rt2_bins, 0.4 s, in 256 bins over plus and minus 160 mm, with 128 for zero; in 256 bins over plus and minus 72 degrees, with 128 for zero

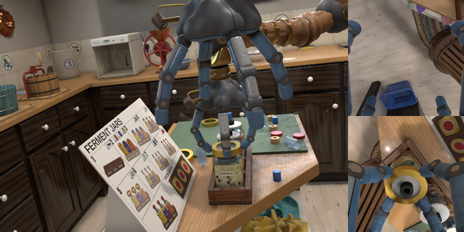R 610 -109 148, 0 1 -100, -34 -94 0, 72, tips 0 -46 179, 47 -1 178, 0 46 178, -45 0 179. L 711 193 345, 0 0 -100, 0 -100 0, 195, tips 0 110 179, 110 0 179, 0 -110 179, -110 0 179. Base. Camera 913 735 491, -19 -94 -26, -96 24 -14

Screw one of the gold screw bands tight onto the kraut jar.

0 128 128 127 128 129 67 180 128 128 128 128 128 128 128 128 128 128 128 128 128 128 128 128 128 128 0 128 128 128 128 128 128 128 128 128 128 128 128 128 128 128
